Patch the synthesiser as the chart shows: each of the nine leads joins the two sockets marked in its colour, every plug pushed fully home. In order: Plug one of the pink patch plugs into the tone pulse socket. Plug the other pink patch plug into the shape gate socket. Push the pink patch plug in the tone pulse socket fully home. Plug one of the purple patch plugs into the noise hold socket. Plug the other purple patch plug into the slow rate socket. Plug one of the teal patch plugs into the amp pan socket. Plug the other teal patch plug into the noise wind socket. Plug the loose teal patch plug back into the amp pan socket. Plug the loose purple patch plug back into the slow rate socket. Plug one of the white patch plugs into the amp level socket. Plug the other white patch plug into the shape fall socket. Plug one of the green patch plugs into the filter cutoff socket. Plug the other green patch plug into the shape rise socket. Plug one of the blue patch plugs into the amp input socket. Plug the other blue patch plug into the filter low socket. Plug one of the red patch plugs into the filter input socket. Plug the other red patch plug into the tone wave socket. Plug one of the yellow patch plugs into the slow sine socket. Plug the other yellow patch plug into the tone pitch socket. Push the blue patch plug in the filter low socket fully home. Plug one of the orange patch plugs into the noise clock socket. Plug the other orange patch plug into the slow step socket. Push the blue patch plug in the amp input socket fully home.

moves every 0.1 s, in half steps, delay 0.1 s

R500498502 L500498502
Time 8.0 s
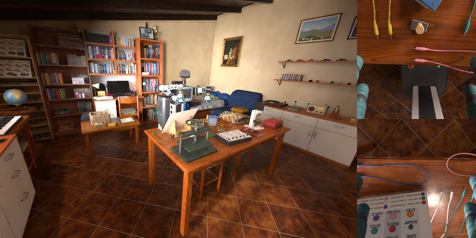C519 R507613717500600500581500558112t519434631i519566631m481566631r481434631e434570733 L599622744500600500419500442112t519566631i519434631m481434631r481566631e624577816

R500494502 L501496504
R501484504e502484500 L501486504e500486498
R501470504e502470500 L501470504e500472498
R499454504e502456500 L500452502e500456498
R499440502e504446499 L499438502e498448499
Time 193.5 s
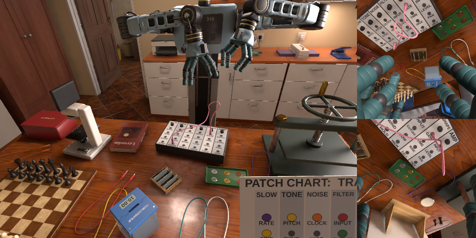C534 R520573431514597480581500558112t519434631i519566631m481566631r481434631e446531480 L552564437465590473561500421048t518532631i519468631m481468631r481531631e641530477

R389474558486504489500t500511500m500489500r500511500e378504580
R379472566484502488500t500511499i500490499m500490499r500511499e375502599 L494498506501500498500
R378472568486504489500t500511499i500490500m500490500r500511500
R384472565485502491500t500511493i500489497m500489496r500511495
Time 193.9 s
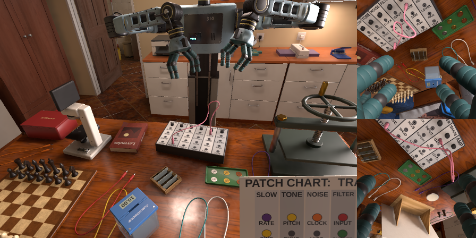C534 R502568439520593471582500557085t519450631i519552631m481552631r481449631e429531491 L551564437465590473561500421048t518532631i519468631m481468631r481531631e641530477

R401476554488502493500t500514486i500489491m500489490r500512489
R424482542492502495500t500516483i500486485m500485484r500517482
R453490527t500513487i500485484m500485484r500514485
Rt500509491i500488487m500488487r500511488
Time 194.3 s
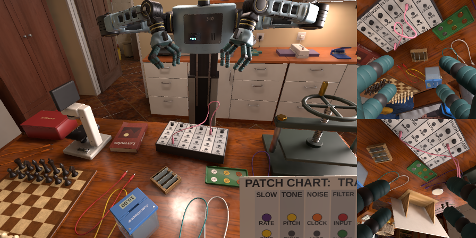C534 R487565448524590464583500555051t519469616i519536621m481536620r481466619e414532510 L551564438466590473561500421048t518532631i519468631m481468631r481531631e641530477

R492498505500500500500t500508495i500491490m500491491r500508492
Rt500509497i500492494m500492495r500508495
Rt500503499i500491497m500491498r500508498
Rt500503500i500497499m500497499r500505499 L501498503
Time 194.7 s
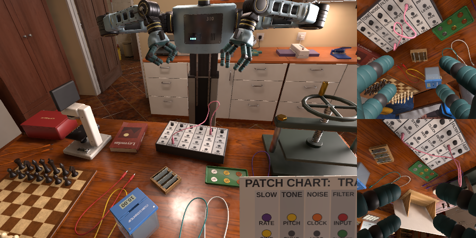C534 R485564448524590463583500555028t519480609i519524610m481524610r481477609e412533514 L551564437466590473561500421048t518532631i519468631m481468631r481531631e641530476

Rt500501500i500499499m500499499r500501500
Rt500505498i500494497m500495497r500505497 L500502504500498500500t500495500i500505500m500505500r500496500
Rt500502498i500496498m500496498r500503498 L492522516504490498500
Rt500505497i500491495m500490495r500509495 L484546530509480494500t500495500m500505500r500496500
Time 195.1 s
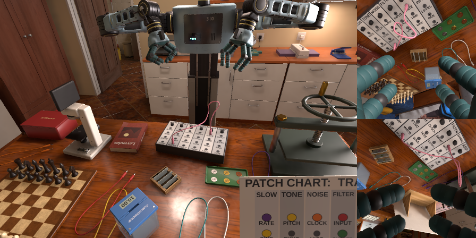C534 R485564448524590463583500555020t519483608i519519608m481519608r481482608e412533514 L551565438466590473561500421044t518530631i519470631m481470631r481530631e641530476

Rt500499502i500500502m500500502r500499502 L477564540511474490500t500495500i500505500m500505500r500496500
Rt500498502 L475572544512472489500t500495500i500505500m500505500r500496500
Ri500503503m500504503 L474572545512472489500t500495500i500505500m500505500r500496500
L475572544515472488500t500495500i500505500m500505500r500496500
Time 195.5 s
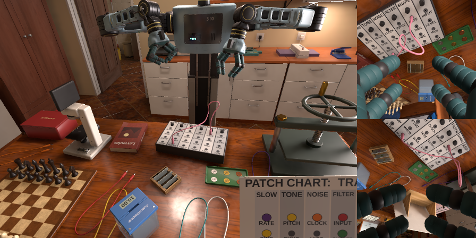C534 R485564448524590463583500555018t519483609i519517609m481517609r481483608e412533514 L548575443475593475572501431032t518523631i519475631m481476631r481526631e637532473

L475572544515470488500t500496500i500505500m500505500r500496500e449510461
L475572544514470490500t500496500i500504500m500505500r500496500
L479572538511474490500t500496500i500504500m500505500r500496500
L480570532510478492500t500496500i500504500m500505500r500496500
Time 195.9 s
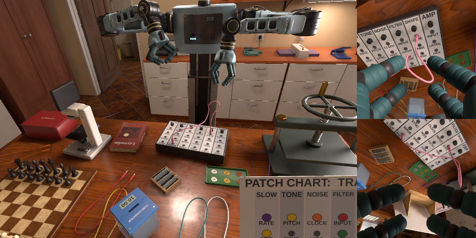C534 R485564448524590463583500555019t519482609i519518609m481518609r481482609e412533514 L544588450485597479583500445021t518518631i519480631m481482631r481521631e629534466

L483568516508486495500t500496500i500504500m500505500r500496500
L487568502t500496500i500504500m500505500r500496500
L489568491t500496500i500504500m500505500r500496500
L491566488500500500500t500496500i500504500m500505500r500496500
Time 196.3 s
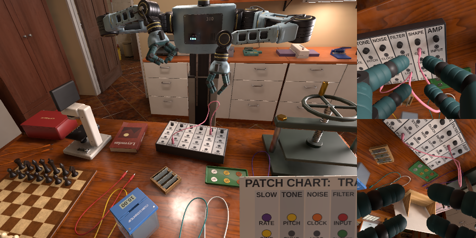C534 R484564448524590463583500555019t519482609i519518609m481518609r481482609e412533514 L541600453490598482587500451012t518513631i519485631m481487631r481517631e623539462

L491566488t500496500i500504500m500505500r500502500
L491564485t500495500i500504500m500505500
L489556479t500495500i500504500m500505500
L488546469t500495500i500499500e483514494
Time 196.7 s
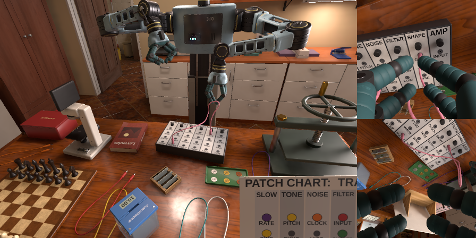C534 R485564448524590463583500555019t519482609i519518609m481518609r481482609e412533514 L539611450490598482587500452002t518508631i519489631m481493631r481517631e620544462

L489530458t500494497i500510496m500510495r500488497
L489516446t500485492i500524487m500523486r500473489
L489508442t500478485i500536475m500533474r500462477
L491506438t500482489i500529481m500524482r500473484
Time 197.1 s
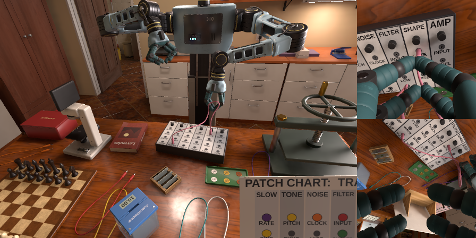C534 R485564448524590463583500555019t519482609i519518609m481518609r481482609e412533514 L537616442490598482587500451000t518503630i519493630m481500628r481510629e617546460

L493506439t500476484i500536472m500532473r500465475
L493508439t500477484
L495514440
L496522446r500466475
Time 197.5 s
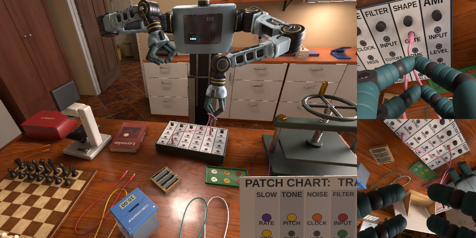C534 R485564448524590463583500555019t519482609i519518609m481518609r481482609e412533514 L535618432490598482587500451000t518503629i519494630m481500628r481509629e614547459

L497528448
L496534453
L499538460
L499542467
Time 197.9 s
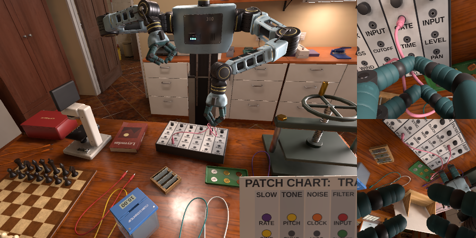C534 R485564448524590463583500555019t519482609i519518609m481518609r481482609e412533514 L534623423490598482587500451000t518503629i519493630m481500628r481509629e610549459

L501544472
L500542477
L501528479
L502508485
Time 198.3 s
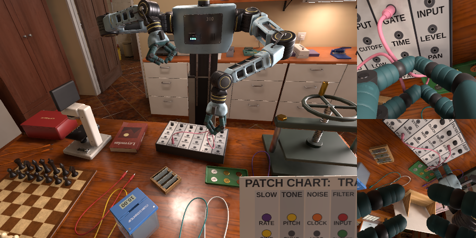C534 R485564448524590463583500555019t519482609i519518609m481518609r481482609e412533514 L534630418490598482587500451000t518503629i519493630m481500628r481509629e606553458

L503474492e496486495
L503446499e506472494
L502424504e515460495
L505416508
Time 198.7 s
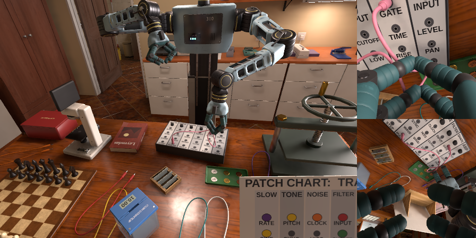C534 R485564448524590463583500555019t519482609i519518609m481518609r481482609e412533514 L534626416490598482587500451000t518503629i519493630m481500628r481509629e606551458

L510406514
L514398518
L519390523
L521386527
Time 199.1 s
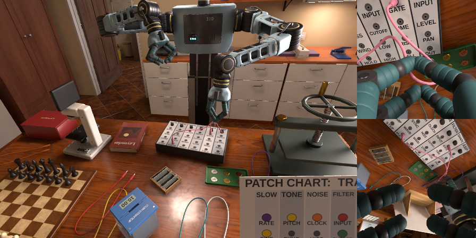C534 R484564448524590463583500555019t519482609i519518609m481518609r481482609e412533514 L536610418490598481587500451000t518503629i519493630m481500628r481509629e610544458

L527384536498508503500
L533384542494516506500
L541386551489528510500t500478484m500531473
L549386558484538514500t500483488i500529479m500525480r500473482
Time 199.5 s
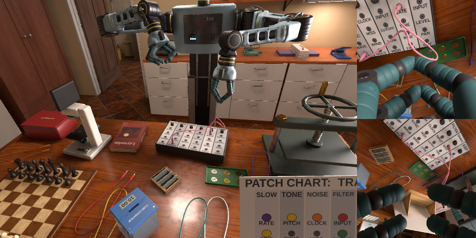C534 R484564448524590463583500555019t519482609i519518609m481518609r481482609e412533514 L540591423487597479585500447000t518503629i519493630m481500628r481509629e618537460

L553384563481544516500t500489493i500521487m500517488r500481489e598468563
L553388563481544516500t500495497i500512493m500508494r500491495e593470570
L543404555484540514500t500501500i500502498m500499499r500501499
L535426543488532511500t500503501i500498500m500496501r500503501
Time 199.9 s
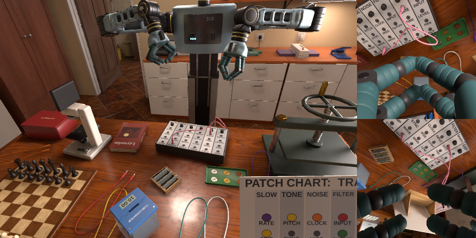C534 R485564448524590463583500555019t519482609i519518609m481518609r481482609e412533514 L548572433472592473570500428000t518505629i519494629m481499628r481510629e634531470

L519454526t500503502i500497502m500493503r500504502
Li500497502
L501492506i500499501m500497502r500501501
L501498503500502500500t500499500i500502501m500500501r500499501
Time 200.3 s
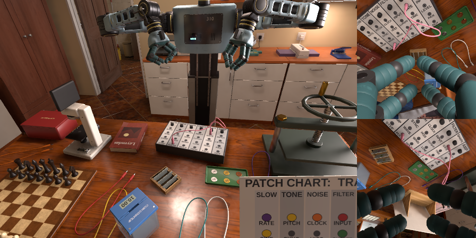C534 R485564448524590463583500555019t519482609i519518609m481518609r481482609e412533514 L551564437466590473561500421002t518508631i519490631m481493630r481514631e641530477

Lt500498500i500503500r500498500
Lt500501500i500503500m500498500r500502500
Lt500496498i500507496m500507496r500493497
Lt500485491i500523486m500523486r500477488
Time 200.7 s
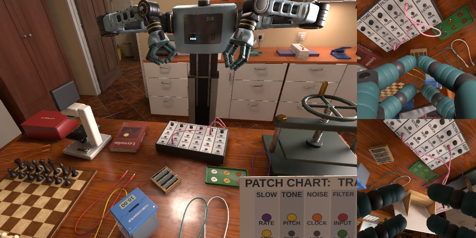C534 R485564448524590463583500555019t519482609i519518609m481518609r481482609e412533514 L551564437465590473561500421000t518508631i519492631m481493631r481514631e641530477

Lt500476484i500534474m500535474r500464476
L502498501t500482489i500527482m500525483r500474484
Lt500489494i500518489m500515490r500484491
Lt500496498i500508495m500506496r500493496
Lt500502501i500499500m500497501r500502501
Lm500497501r500503501
